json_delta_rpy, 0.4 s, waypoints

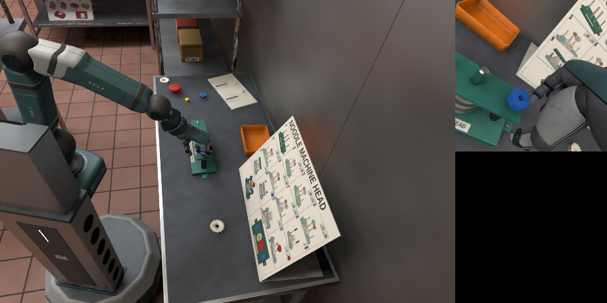R 139 -460 109, 0 -1 -100, 14 -99 1, 26, tips 15 19 124, 15 77 125, 6 43 74. Base. Camera -543 -612 883, 68 5 -73, 15 -99 7

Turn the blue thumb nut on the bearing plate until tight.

{"arm": {"position": {"x": -2.1, "y": 18.3, "z": -0.2}, "rotation": {"roll": 0.1, "pitch": 0.2, "yaw": 0.1}, "grip": 0.23, "thumb": {"thumb_x": 0.1, "thumb_y": 0.1, "thumb_z": 0.0}, "index": {"index_x": 0.8, "index_y": -7.3, "index_z": -0.4}, "middle": {"middle_x": 0.0, "middle_y": 0.0, "middle_z": -0.3}}}
